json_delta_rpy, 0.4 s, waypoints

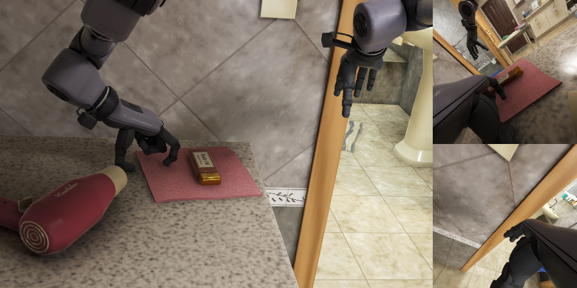R 621 57 106, 0 0 -100, 100 0 0, 96, tips 15 -12 123, 26 105 124, 5 106 125, -16 106 122, -40 102 103. L 409 416 7, 7 -15 -99, -44 88 -17, 32, tips 16 -15 112, 24 -80 114, 5 -43 74, -11 -40 65, -27 -37 59. Camera -462 206 506, 89 9 -44, 14 -99 8

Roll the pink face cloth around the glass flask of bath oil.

{"right": {"position": {"x": -0.3, "y": 0.0, "z": -0.2}, "rotation": {"roll": 0.0, "pitch": 0.0, "yaw": -0.1}}, "left": {"position": {"x": -1.5, "y": 1.1, "z": 1.2}, "grip": 0.40, "thumb": {"thumb_x": -0.3, "thumb_y": 6.1, "thumb_z": 0.7}, "index": {"index_x": 0.4, "index_y": -0.3, "index_z": 0.0}, "middle": {"middle_x": 0.0, "middle_y": 0.0, "middle_z": 0.1}, "ring": {"ring_x": -0.3, "ring_y": 0.2, "ring_z": -0.1}, "little": {"little_x": 0.1, "little_y": -0.1, "little_z": -0.4}}}
